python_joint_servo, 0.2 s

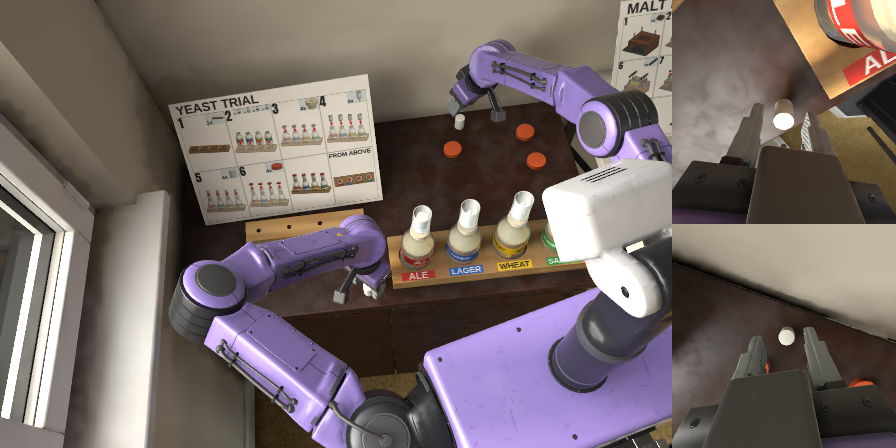R joints 103 2 12 45 1 -46 3, 729 -196 87, 33 9 -94, 26 -97 0, 44. L joints 109 38 44 118 -75 -63 31, 407 161 40, 0 0 -100, -87 -50 0, 44. Torso joints 747. Base. Camera -49 258 1193, 47 -6 -88, -33 -94 -11
right.servo_j([1.802, 0.036, 0.211, 0.781, 0.024, -0.806, 0.052])
right.gripper.move(0.044)
left.servo_j([1.906, 0.672, 0.769, 2.056, -1.301, -1.094, 0.533])
left.gripper.move(0.044)
torso.move(0.747)
base.move(0.000, 0.000, 0.000)

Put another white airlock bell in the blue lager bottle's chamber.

right.servo_j([1.800, 0.036, 0.212, 0.779, 0.025, -0.808, 0.052])
left.servo_j([1.900, 0.669, 0.766, 2.053, -1.313, -1.085, 0.536])
